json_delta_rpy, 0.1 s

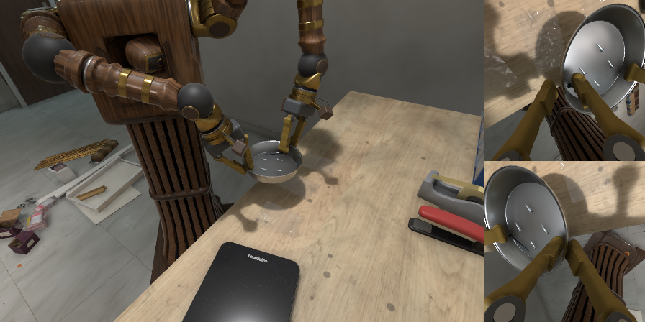R 417 254 95, -8 43 -90, 16 -88 -44, 4. L 358 378 96, 27 -32 -91, 58 -70 42, 22. Camera 916 208 499, -79 6 -61, 12 99 -6

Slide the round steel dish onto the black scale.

{"right": {"grip": 0.00}, "left": {"rotation": {"roll": -0.2, "pitch": 0.2, "yaw": -0.2}, "grip": 0.00}}
